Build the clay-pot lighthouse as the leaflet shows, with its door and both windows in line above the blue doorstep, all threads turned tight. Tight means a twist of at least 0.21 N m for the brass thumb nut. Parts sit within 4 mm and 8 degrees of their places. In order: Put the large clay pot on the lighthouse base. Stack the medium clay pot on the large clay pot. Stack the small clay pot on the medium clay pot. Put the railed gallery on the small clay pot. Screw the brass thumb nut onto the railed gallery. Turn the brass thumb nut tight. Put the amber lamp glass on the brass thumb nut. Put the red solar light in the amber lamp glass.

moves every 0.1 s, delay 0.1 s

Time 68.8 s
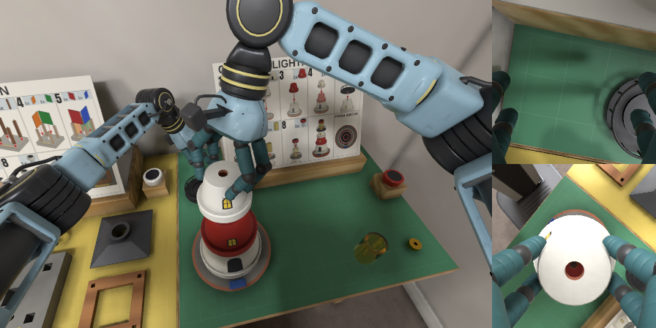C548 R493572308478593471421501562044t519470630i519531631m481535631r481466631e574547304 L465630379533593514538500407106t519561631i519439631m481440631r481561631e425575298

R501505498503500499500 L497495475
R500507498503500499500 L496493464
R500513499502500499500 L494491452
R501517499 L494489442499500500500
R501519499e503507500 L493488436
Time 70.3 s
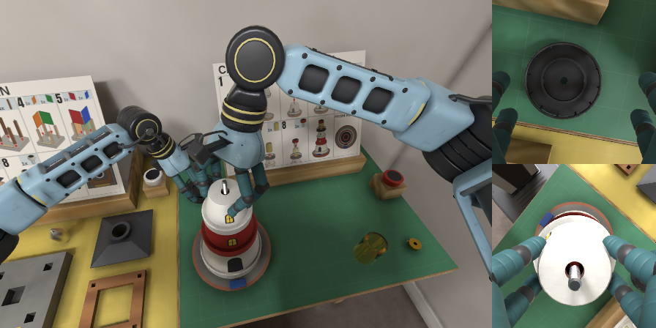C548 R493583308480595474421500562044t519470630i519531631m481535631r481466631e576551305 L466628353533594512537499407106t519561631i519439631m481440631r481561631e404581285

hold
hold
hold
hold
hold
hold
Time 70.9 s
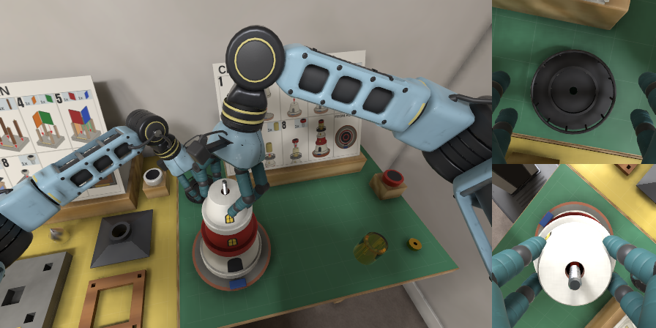C548 R493583308480595475421500562044t519471630i519531631m481535631r481466631e576551305 L467631355533594513537500407106t519561631i519439631m481440631r481561631e405581286

hold
L502499500
hold
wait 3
R501500499500499500500t500511498i501480495m501478495r501522495 L500508498500500501500
R501500499500498500500t501500500i500501500m500499500r500501500 L499517498
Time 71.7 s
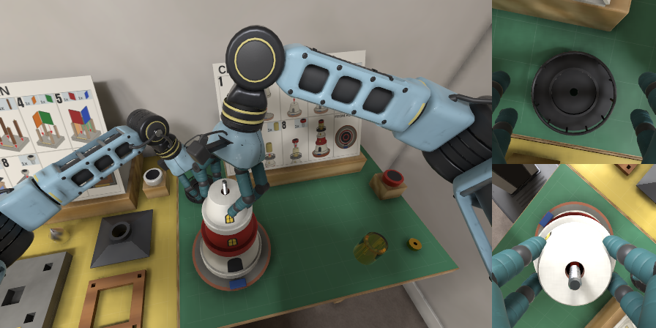C548 R493583308480595474421500562045t519470630i519531631m481535631r481466631e576551305 L467631356532594513537500407106t519561631i519439631m481440631r481561631e405582286

Rt500498500i500502500m500502500r500498500 L499523498
R501499499t500496500i500504500m500504500r500496500 L499523499
R502491501t499488500i500510500m500510500r500490500 L500520499
R503479503t499484501i500514500m500513500r500487500 L500516499
R506464506t500488501m500509500r500492500 L501509499
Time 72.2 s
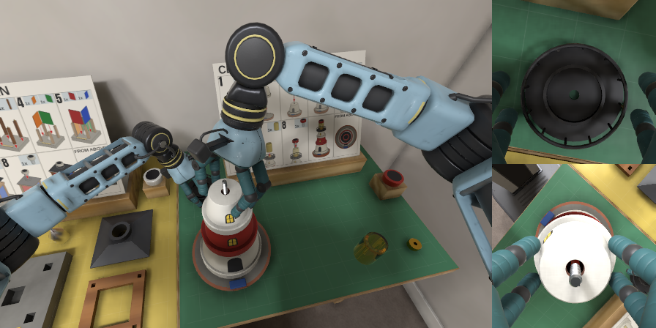C548 R493581308480595474420500560066t518459630i519541631m481544631r481457631e576550304 L467640355532594513537500407106t519561631i519439631m481440631r481561631e406584285

R509454508501499500500t500495501i500506500m500502500r500497500
R516456510505496501500i500501500r500501500
R524466512509491502500t500501500
R540484515515485502500e531487489
R555499519520480502500m500499500e548492482
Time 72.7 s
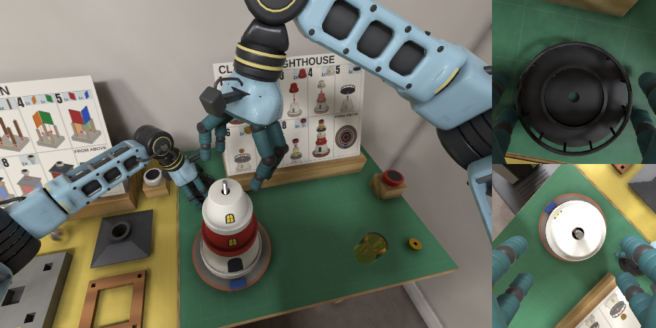C548 R501566313480596481415493553076t519454631i519546631m481546631r481454631e579543303 L467641355532594513537500407106t519561631i519439631m481440631r481561631e406585285

R566513520524475501500e560502475
R571520520526471500500e564513469
R572525520528468497500e561518464
R572527521529467494500e559519457
R571528521528468491500
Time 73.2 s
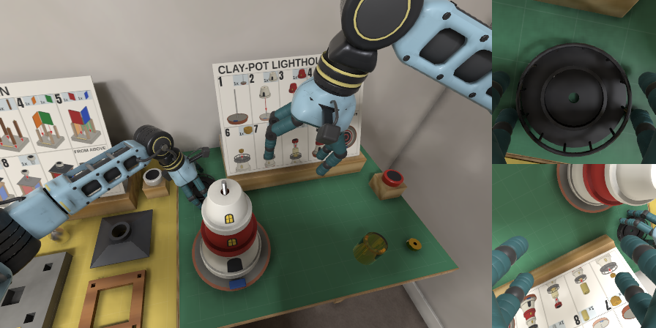C548 R529574323482598510402481510075t519455631i519546631m481546631r481454631e605547289 L467641355532594513537500407106t519561631i519439631m481440631r481561631e406585285

R571528520527470490500
R568526519524474489500
R563524518520478489500
R551520514514485492500
R537515511508492495500
